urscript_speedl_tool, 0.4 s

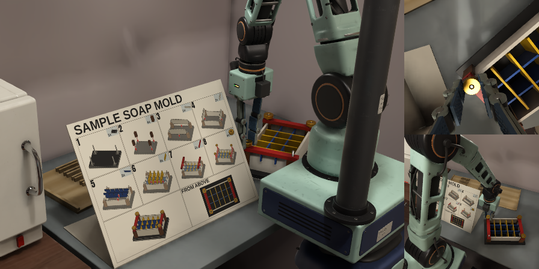R 134 694 1433, 0 100 0, 76 0 65, 26. Base. Camera 796, 1 43 90, 100 -3 0

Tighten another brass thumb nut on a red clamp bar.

speedl(in_tool([0.001, 0.001, 0.001, 0.00, 0.01, 1.89]), a=5)
rq_move(222)
set_base([0.000, 0.000, 0.000])
